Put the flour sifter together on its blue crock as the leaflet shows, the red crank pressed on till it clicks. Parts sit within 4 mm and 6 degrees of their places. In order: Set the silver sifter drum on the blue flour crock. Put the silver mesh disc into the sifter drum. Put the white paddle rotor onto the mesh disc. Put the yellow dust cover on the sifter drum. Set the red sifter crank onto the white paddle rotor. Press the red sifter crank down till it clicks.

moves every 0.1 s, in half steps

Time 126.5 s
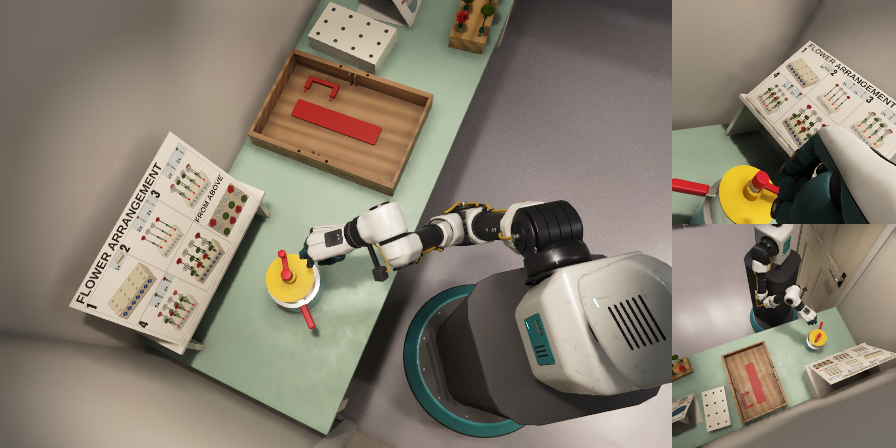C572 R456784314468594487406467491006t519538606i516572629m505547597r490538581l479536568e545806339

Rt495446526i504540496m498559538r498554550l495543547
Rt497460508i502525495m499553518r498564530l493566528
Rt499480499i503513497m500530503r500538508l496551506
Rm500510499r500518498l499525495
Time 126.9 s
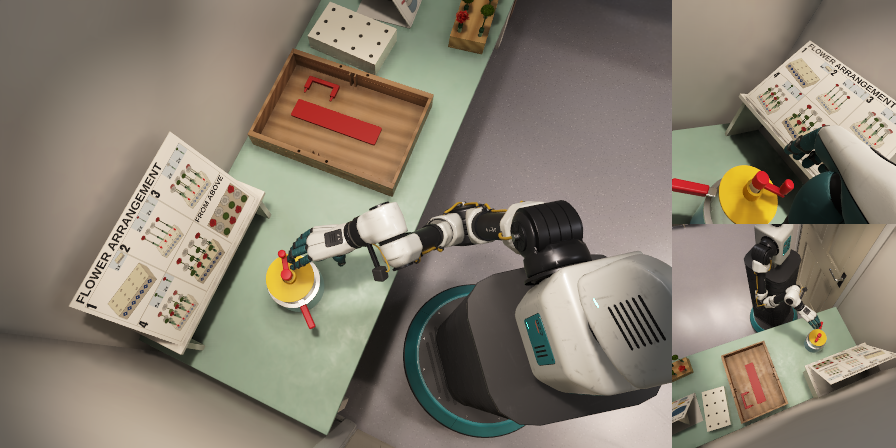C572 R456784313468594487406467491096t515490623i520604625m504605625r488600623l472597606e545806339

Rm500503500r500508498l500509496
Rl500505498
Rl500504498
hold
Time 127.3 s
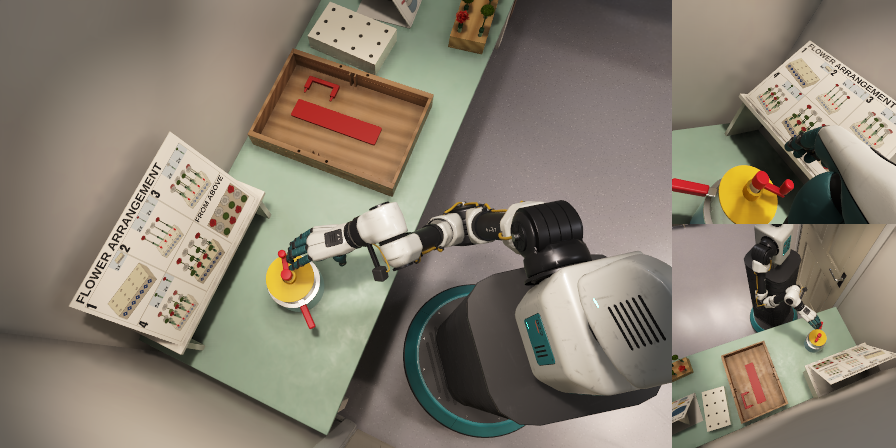C572 R456784314468594488406467491096t515488623i521606624m504607625r488607621l472603603e545806339

hold
hold
hold
hold
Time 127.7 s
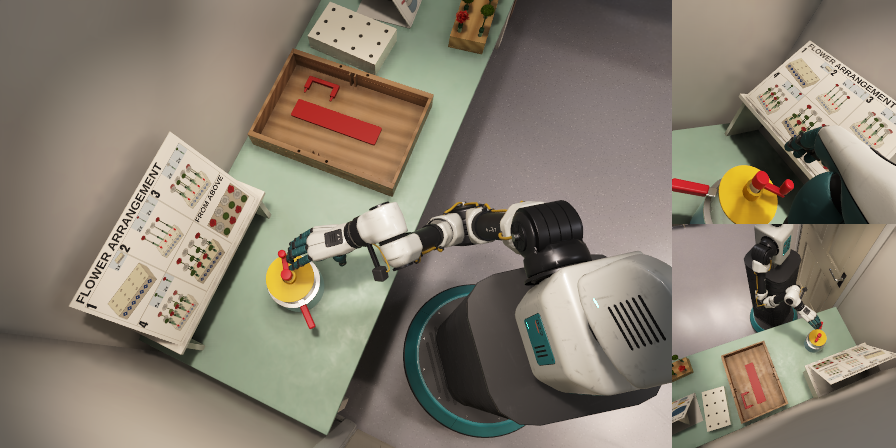C572 R456784314468594488406467491096t515488623i521606624m504607625r488607621l472604602e545806339

hold
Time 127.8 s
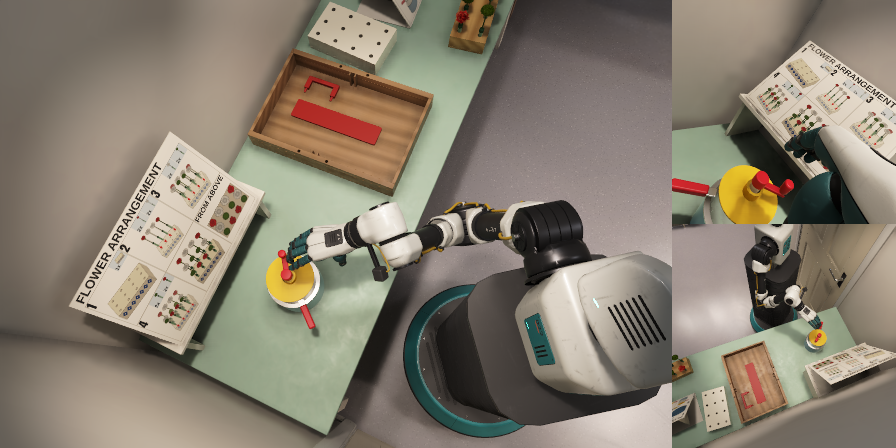C572 R456784314468594487406467491096t515488623i521606624m504607625r488607621l472604602e545806339

hold
hold
hold
hold
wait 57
done
